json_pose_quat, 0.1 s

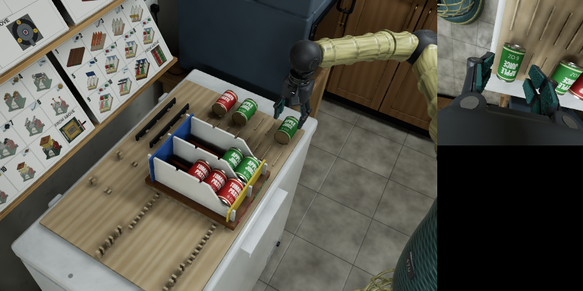R 474 -486 959, 0 -1 -100, 92 -39 1, 67. Camera 600 485 1884, 6 -66 -75, -99 -14 4
{"arm": {"position": [0.474, -0.486, 0.959], "rotation": [0.004, 0.834, 0.551, -0.001], "gripper": 0.067}}

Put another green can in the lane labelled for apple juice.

{"arm": {"position": [0.474, -0.487, 0.954]}}
